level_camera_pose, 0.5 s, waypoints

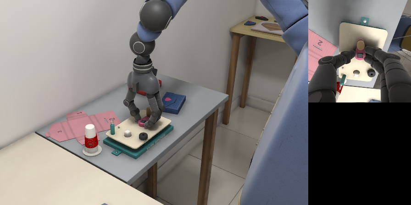R -32 593 948, 0 100 1, 86 0 -51, 24, tips 0 -23 176, 15 23 178, -15 24 178. Camera 653, 0 49 87, 100 -1 0
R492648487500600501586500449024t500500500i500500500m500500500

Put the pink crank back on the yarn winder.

R492648487500600501586500449041t500489500i500509500m500509500
